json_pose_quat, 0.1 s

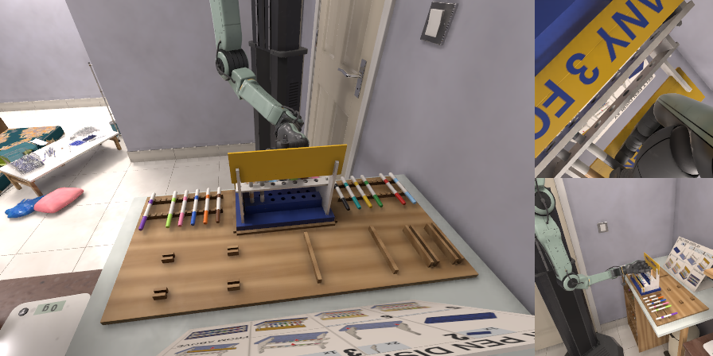R 230 514 169, 95 24 17, -26 96 8, 0, tips 19 43 149, 22 68 151, 8 53 78, -13 51 69. Base. Camera 453 913 489, -39 -68 -62, -86 51 -1
{"arm": {"position": [0.230, 0.514, 0.169], "rotation": [0.756, -0.056, 0.640, 0.125], "gripper": 0.000, "thumb": [0.019, 0.043, 0.149], "index": [0.022, 0.068, 0.151], "middle": [0.008, 0.053, 0.078], "ring": [-0.013, 0.051, 0.069]}, "base": [0.000, 0.000, 0.000]}

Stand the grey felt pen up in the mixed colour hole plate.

{"arm": {"position": [0.230, 0.514, 0.164], "rotation": [0.755, -0.056, 0.641, 0.124], "thumb": [0.019, 0.042, 0.148], "index": [0.022, 0.069, 0.150], "middle": [0.008, 0.053, 0.079], "ring": [-0.013, 0.049, 0.069]}}
